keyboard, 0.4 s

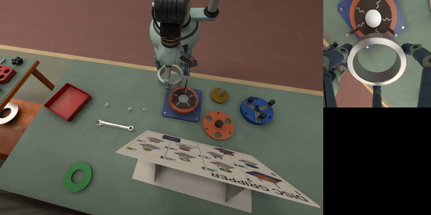R 24 460 394, 1 100 -1, -95 1 -31, 96, tips 0 -57 147, 49 28 147, -47 27 146. Base. Camera 614, -2 88 48, 100 2 0

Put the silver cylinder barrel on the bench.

> a80 f19 w52 x15
